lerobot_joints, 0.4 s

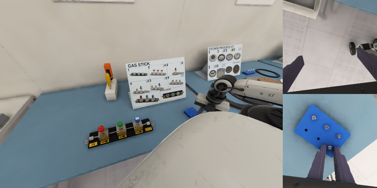R joints 86 132 -103 129 -98 75 -107, 147 -517 890, 0 0 -100, -97 -25 0, 19. L joints 11 129 -2 91 129 -99 0, 329 501 1210, 0 0 -100, 0 -100 0, 128. Torso joints 392. Base. Head -41 41. Camera 133 -55 1369, 56 -50 -66, -66 -75 0
{"right_j1.pos": 85.6, "right_j2.pos": 131.9, "right_j3.pos": -103.1, "right_j4.pos": 128.8, "right_j5.pos": -98.2, "right_j6.pos": 75.4, "right_j7.pos": -107.1, "right_grip.pos": 15, "left_j1.pos": 10.5, "left_j2.pos": 128.7, "left_j3.pos": -1.6, "left_j4.pos": 90.8, "left_j5.pos": 128.7, "left_j6.pos": -98.8, "left_j7.pos": -0.4, "left_grip.pos": 100, "t1.pos": 392.1, "forward.pos": 0.0, "left.pos": 0.0, "turn_left.pos": 0.0, "pan.pos": -41.3, "tilt.pos": 41.4}

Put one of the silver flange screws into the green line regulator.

{"right_j1.pos": 85.6, "right_j2.pos": 131.8, "right_j3.pos": -103.2, "right_j4.pos": 128.7, "right_j5.pos": -98.2, "right_j6.pos": 75.3, "right_j7.pos": -107.1, "right_grip.pos": 4, "left_j1.pos": 10.5, "left_j2.pos": 128.7, "left_j3.pos": -1.7, "left_j4.pos": 90.8, "left_j5.pos": 128.7, "left_j6.pos": -98.7, "left_j7.pos": -0.4, "left_grip.pos": 100, "t1.pos": 392.2, "forward.pos": 0.0, "left.pos": 0.0, "turn_left.pos": 0.0, "pan.pos": -41.2, "tilt.pos": 41.3}
